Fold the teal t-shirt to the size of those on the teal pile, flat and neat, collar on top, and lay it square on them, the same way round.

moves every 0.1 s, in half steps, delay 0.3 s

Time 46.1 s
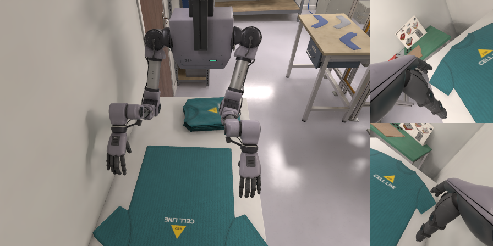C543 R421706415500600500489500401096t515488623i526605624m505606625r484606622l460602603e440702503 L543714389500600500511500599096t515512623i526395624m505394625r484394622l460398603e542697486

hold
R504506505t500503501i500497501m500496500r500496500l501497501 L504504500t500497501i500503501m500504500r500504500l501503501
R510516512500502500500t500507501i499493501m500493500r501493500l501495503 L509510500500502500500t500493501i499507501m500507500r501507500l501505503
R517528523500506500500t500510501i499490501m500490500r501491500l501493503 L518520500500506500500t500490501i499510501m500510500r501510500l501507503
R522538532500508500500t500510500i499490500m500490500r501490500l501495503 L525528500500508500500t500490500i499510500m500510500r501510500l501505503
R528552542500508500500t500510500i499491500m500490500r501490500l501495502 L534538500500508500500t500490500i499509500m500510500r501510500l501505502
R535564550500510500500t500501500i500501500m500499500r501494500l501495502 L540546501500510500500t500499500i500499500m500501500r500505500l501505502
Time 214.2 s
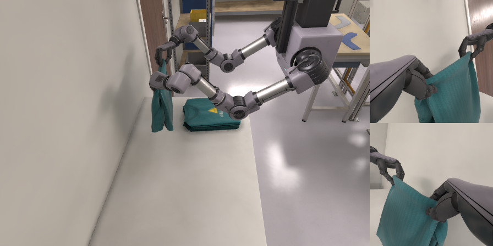C543 R455667555480581445420454461003t515538624i521556626m505556625r489554621l471550609e549685583 L455667505482581556579546459003t514464624i521446626m505445626r489447622l472452609e548685475

B525469506
B521474505
B516480504
B512485502
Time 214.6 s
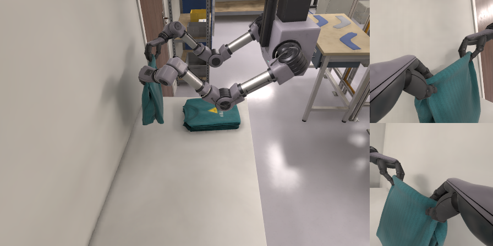C543 R440667569482581444421454459003t515538624i521556626m505555625r489553621l471550609e533685599 L440667519481581555580546461003t514464624i521446626m505445626r489447622l472452609e534685491

B507491501
hold
hold
hold
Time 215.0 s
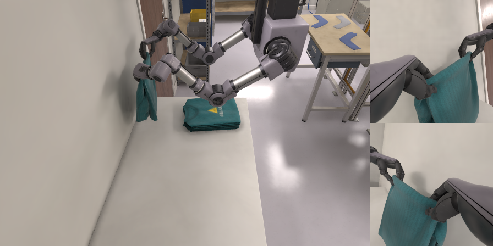C543 R432667576482581444422454458003t515538624i521556626m505555625r489553621l471550609e525685607 L433667526480581555581546462003t514464624i521446626m505445626r489447622l472452609e527685499

hold
hold
hold
hold
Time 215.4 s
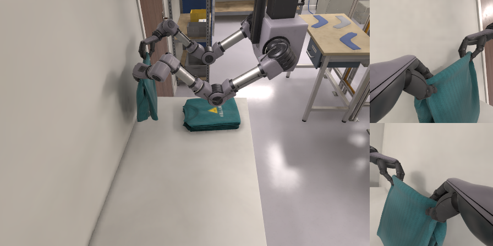C543 R432667577482581444422454458003t515538624i521556626m505555625r489553621l471550609e524685608 L433667527480581555581545462003t514464624i521446626m505445626r489447622l472452609e527685500

hold
hold
hold
hold
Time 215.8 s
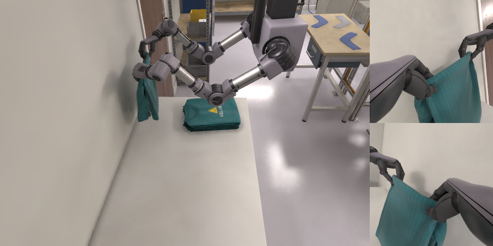C543 R432667577482581444422454458003t515538624i521556626m505555625r489553621l471550609e524685608 L433667527480581555581545462003t514464624i521446626m505445626r489447622l472452609e527685500

hold
hold
hold
hold
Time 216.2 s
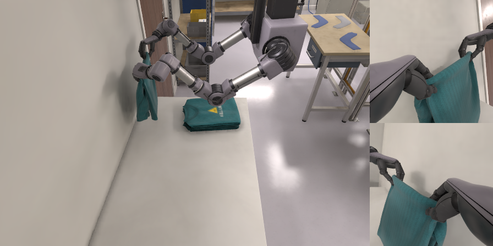C543 R432667577482581444422454458003t515538624i521556626m505555625r489553621l471550609e524685608 L433667527480581555581545462003t514464624i521446626m505445626r489447622l472452609e527685500

hold
hold
hold
hold
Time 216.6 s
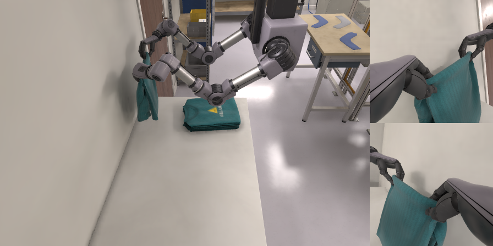C543 R432667577482581444422454458003t515538624i521556626m505555625r489553621l471550609e524685608 L433667527480581555581545462003t514464624i521446626m505445626r489447622l472452609e527685500

hold
R500510500 L500510500
R500520500 L500520500
R503528499 L503528499
R503530499 L503528499
R503532499 L503532499
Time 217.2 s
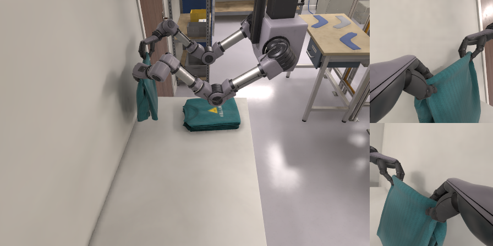C543 R432667577482581444422454458003t515538624i521556626m505555625r489553621l471550609e524686608 L433668527480581555581546462003t514464624i521446626m505445626r489447622l472452609e527686500

R503538499 L503538499
R505540498 L505540498499500502500
R509546500 L510546498
R516550499501500503500 L516550499501500503500
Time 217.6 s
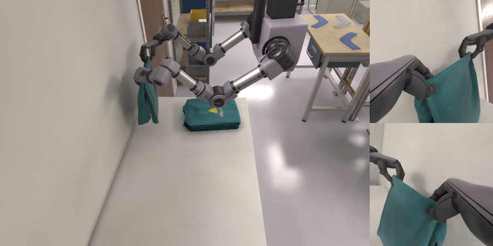C543 R432674577482581444422454458003t515538624i521556626m505555625r489553621l471550609e527689608 L433674527480581555581545462003t513464624i521446626m505445626r489447622l472452609e529689500

R524554501 L525554500500500504500
R533554502500500504500 L534554500499500506500
R538554502500500509500 L538554502501500507500
R542554502500500509500 L541554504501500507500
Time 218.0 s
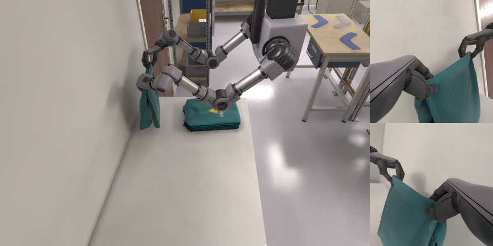C543 R434684577482581444422453458003t515538624i521556626m505555625r489553621l471550609e531695608 L435684527479581555580547462003t514464624i521446626m505445626r489447622l472452609e534695500

R543554500500500509500 L542554502501500507500
R542550502501500507500 L542548502501500507500
R538544500499500506500 L540544501499500506500
R538540502499498506500 L538542500499502506500
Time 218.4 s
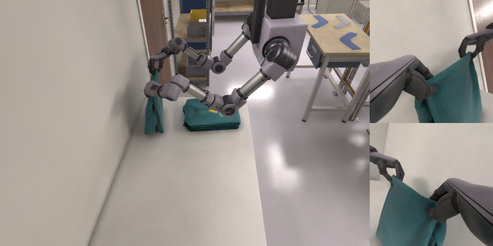C543 R442695577477580444425449458003t515538624i521556626m505555625r489553621l471550609e542705608 L443695527474580555577551462003t514464624i521446626m505445626r489447622l472452609e545705500

R536536501500498504500 L536538501499502506500
R533532502500500504500 L533532502500500504500
R530528500500500504500 L529526502500500504500
R527524501500500504500 L525524500500500504500
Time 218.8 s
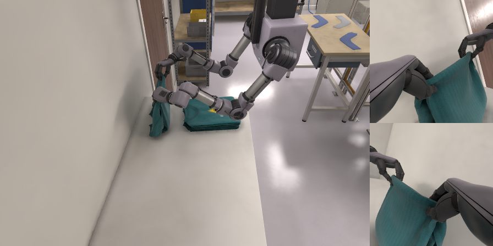C543 R450705577473578444428445458003t515538624i521556626m505556625r489553621l471550609e554712609 L452705527470578554575555462003t514464624i521446626m505445626r489447622l472452609e556713501

R524520501500500504500 L523520499500500504500
R522518501 L522518501501500503500
R518514500501498503500 L520514501501500503500
R509508500 L511508501
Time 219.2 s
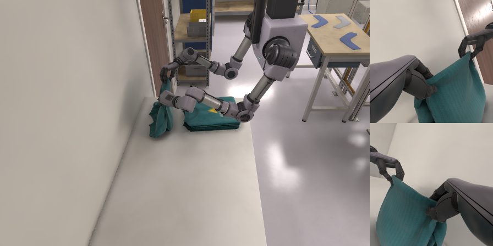C543 R457711577470577444430443458003t515538624i521556626m505556625r489553621l471550609e562717609 L458711527467577554572557462003t514463624i521446626m505445626r489447622l472452609e565717501

hold
R500500500
hold
hold
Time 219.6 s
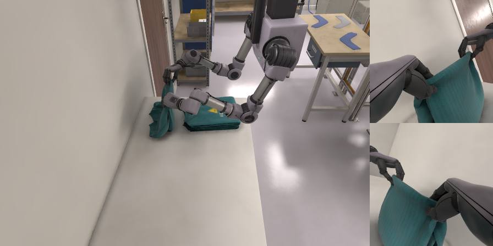C543 R461714577469577444431441458003t515538624i521556626m505556625r489553621l471550609e567718610 L462714527466577554571559462003t514463624i521446626m505445626r489447622l472452609e570719501

hold
hold
hold
hold
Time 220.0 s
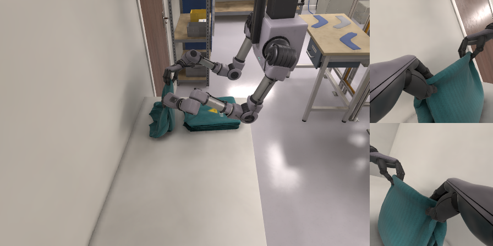C543 R461714577469577444431441458003t515538624i521556626m505556625r489553621l471550609e567718610 L462714527466577554571559462003t514463624i521446626m505445626r489447622l472452609e570719501

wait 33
R506506501499502502500 L507506499499500502500
R515514501500502504500 L516514499500500504500
R525520500500500504500 L523520499500500504500
R525520500500500504500 L525520500500500504500
R527520501499500506500 L527520501500500504500
R531524501499500506500 L531524501499500506500
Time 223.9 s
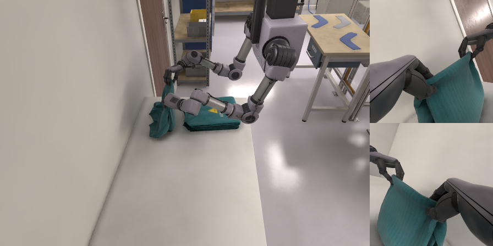C543 R462716577467576444432440458003t515538624i521556626m505556625r489553621l471550609e569719610 L463715527464576554570560462003t514463624i521446626m505445626r489447622l472452609e572719501

R538528502499500506500 L538528500501502507500
R542530502499500506500 L543530500501502507500
R547532500500498509500 L547532500500500509500
R552534500500500509500 L553534503500500509500
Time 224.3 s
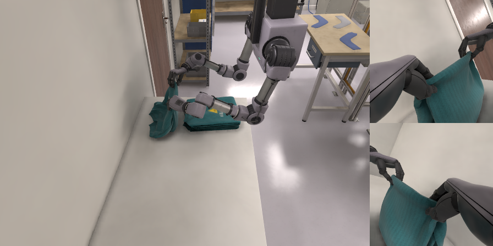C543 R468720577464575444434437459003t515538624i521556626m505556625r489553621l471550609e577721610 L469720527461575554568562462003t514463624i521446626m505445626r489447622l472452609e580721500

R555534502500500509500 L555536502500500509500
R558534501500500509500 L556534500500500509500
R561534500499500511500 L561532500500500509500
R563530501499500511500 L563530501502500510500
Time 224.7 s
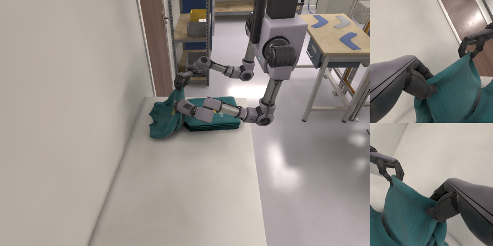C543 R478727578460572444438433459003t515538624i521557626m505556625r489554621l471550609e590723612 L479727528457573554564566461003t514463624i521446626m505445626r489447622l472452609e593723499

R560528502500498509500 L560528502502502510500
R556526500501498507500 L555526502500502509500
R554522501499500506500 L552522500498500508500
R551520502499500506500m500486493 L552520500501500507500
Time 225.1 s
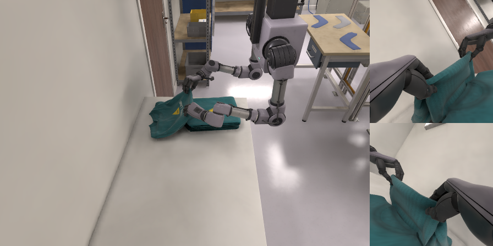C543 R490734578454569444443429459003t516539624i521557626m505556625r489554621l471550609e605723615 L492734528452569554559571462003t514463624i521446626m505445626r489447622l472452609e608723497

R546518502499498506500 L546518502502500505500
R540514501499498506500 L540516501500502504500
R534512500500500504500 L533512502500502504500
R530510500500500504500 L531508501500500504500
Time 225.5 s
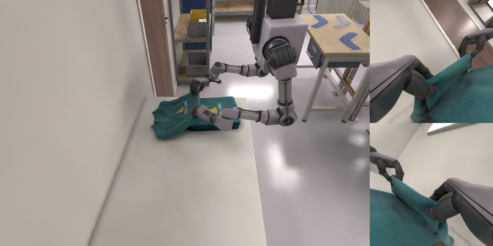C543 R502738578451566444447426459003t516539624i521557626m505556625r489554621l471550609e617720618 L503738528448566553555574461003t514463624i521446626m505445626r489447622l472452609e620720494

R527508501 L527506501501500503500
R523506503501498503500 L524506501501500503500
R513504500 L513504500
hold
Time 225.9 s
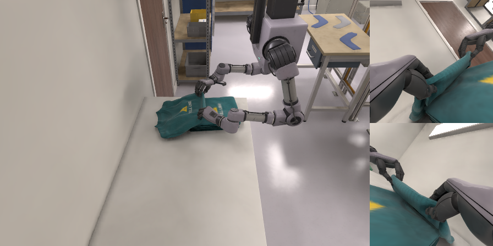C543 R509741578448564443450424459003t516539624i521557626m505556625r489554621l471550609e625718622 L511741528445565553552576461003t514463624i521446626m505445626r489447622l472452609e628718491

R500500500 L500500500
hold
hold
hold
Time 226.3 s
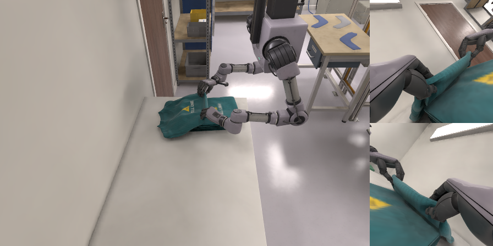C543 R513742578448564443451423459003t516539624i521557626m505556625r489554621l471550609e627716623 L514742528444564553551577461003t514463624i521446626m505445626r489447622l472452609e631717490

L501500498
hold
hold
R502500501500502500500
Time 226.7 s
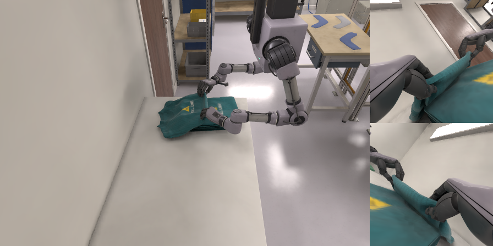C543 R512742578448564443451423459003t516539624i521557626m505556625r489554621l471550609e627716623 L514742528445564554551577461003t514463624i521446626m505445626r489447622l472452609e631717490

hold
hold
hold
hold
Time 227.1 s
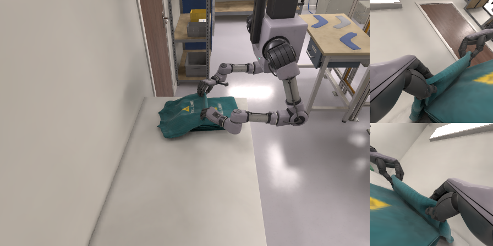C543 R513742579447564444451423459003t516539624i521557626m505556625r489554621l471550609e627716623 L514742528445564554551577461003t514463624i521446626m505445626r489447622l472452609e631716490

R500504500 L502504501
R500506500 L502508501
R500508500 L501508498
R500508500t506541476m500487493 L501506498t507457476
Rt503528486i499484492m500495496r500502500l499507501 L500504500t505469486i499516493m500506496r500498499l499494501
Rt500500498i500504498m500510499r499510500l496518502 Lt502497498i501493499m500490499r499488500l496479502
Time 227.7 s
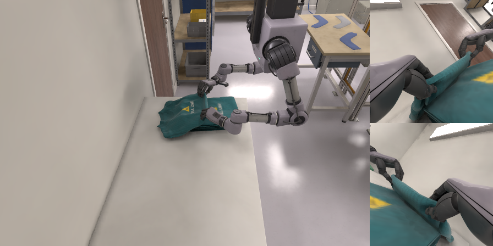C543 R513743578447564444451423459003t516539624i521557626m505556625r489554621l471550609e627716623 L514743528445564554551577461003t514463624i521446626m505445626r489447622l472452609e631716490

Rt499479501i502518499m500518500r498521500l495525500 Lt501519500i502479499m500481499r498478500l494473500
Rt499475501i502520500m500518500r498518500 Lt501524500i502478499m500484499r498483500l496479499
Rt500478500i502517500m500513500r499513500 Lt500522500i502483499m500487500r499488500l498491498
Rt500492500i501506500m500505500l499504499 Lt500508500i501495500m500494500l499496499
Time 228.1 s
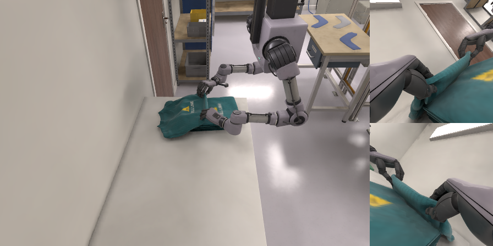C543 R512744578447564444451423459005t516539623i521559625m505559625r488558621l470558611e627717623 L514744528445564554551577461006t514462624i521443626m505441626r488442622l470443611e631717489

Rt500499500i500500501 Lt500501500m500498500
R499502497i500498500 L499502502t500498500l500499500
R494510490t500502500 L493510510i500501500
R487518482 L484518517
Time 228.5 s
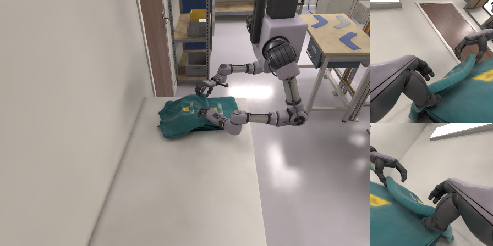C543 R513744578447564444451423459049t515514624i523579625m505578625r486577621l466577609e627717623 L514744528445564554551577461049t515486624i523421625m505423625r487423622l466423609e631717489

R481520476 L478520520
R481520476 L478522520
R481518481t499496501 L482520517t499503501
R481514488t499494501 L484514514t499505501
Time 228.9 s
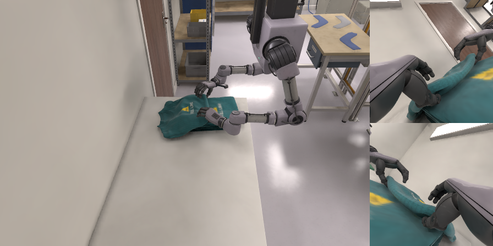C543 R511746576447564444451423459044t515518624i523577625m505578625r486578621l465578609e626717620 L512746530445564554551577461045t515483624i523422625m505422625r487423622l465422609e629718493

R483504498500498500500t499492501 L486504504498502499500t499507501
R484494509503496499500t499490501 L489494492496502498500t499510502
R485476524509494496500t498489501 L487474477493504496500t498511502
R488456536513492493500t497489501 L488456462488508493500t497511501
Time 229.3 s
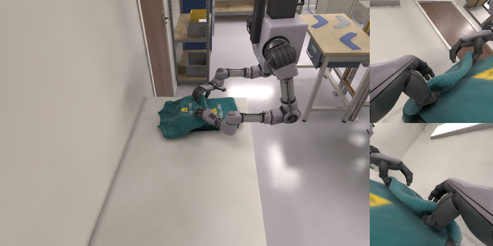C543 R507748573447563444451423459040t516523624i523577625m505578625r486578621l465578609e622719614 L508749534445564554551577461040t516477623i523423625m505422625r487423622l465422609e624719498

R488438548515490492500 L489438449485512490500
R488428557519486490500t500502499 L486428441481514488500t500498499
R486422561524484485500t501505499 L483422439476516485500t501495499
R484426555526482484500 L483428443474518484500
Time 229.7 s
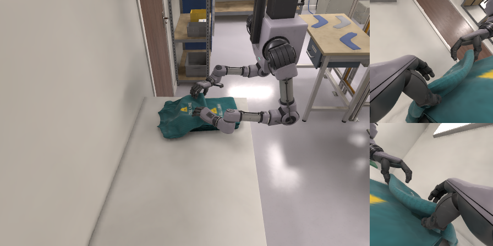C543 R505744577452568445450427453050t515513625i523577625m505578625r486578621l465578609e618720619 L506744529449568552552573455050t515487625i523423625m505422625r487423622l465422609e622720494

R479446539525482486500t500502500 L483446459476518485500
R473466524524482488500t500499500i500502500m500502500r500502500l500502500 L484464475476518485500t500501500i500498500m500498500r500498500l500498500
R468484513524482488500 L479484493476516485500
R463494505524482488500 L472494501475516487500
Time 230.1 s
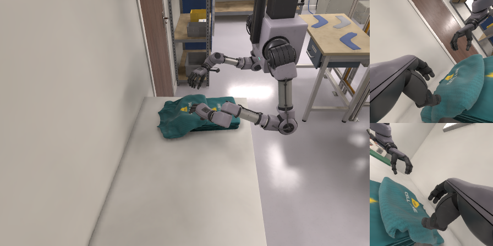C543 R502729590465581452450441436047t515515624i523577625m505578625r486578621l465578609e609718638 L504729517463581546552559439047t515485624i523423625m505422625r487423622l465422609e612719474

R457498500524484488500 L462498507477516488500
R455500495523484490500 L456500506477518488500
R452500493523484490500 L451500508477516488500
R453500491521484491500 L450500510479514489500
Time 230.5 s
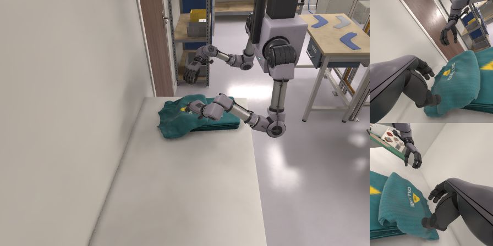C543 R496725594479591464455458421050t515515624i523579625m505580625r486580621l465580609e591719638 L500724513477591534549541423050t515485624i523421625m505421625r486421622l465420609e596720475

R455502490521486491500 L451502511481514490500
R456502488520488492500 L454502510481514492500
R461502484517488493500 L457502509483512493500
R463504485516488495500 L459504510485512494500
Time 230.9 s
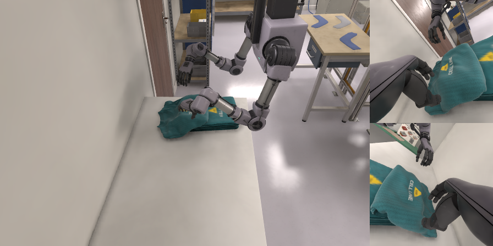C543 R487725593489597478463475410050t515515624i523579625m505580625r486580621l465580609e571719624 L490725514488597521542524412050t515485624i523421625m505421625r486421622l465420609e575719489

R467504485514490496500 L464504508485510494500
R470504484514492496500 L468504508488508493500
R470504484514492496500 L468504508489508494500
R473502486511492497500 L470502505490506497500
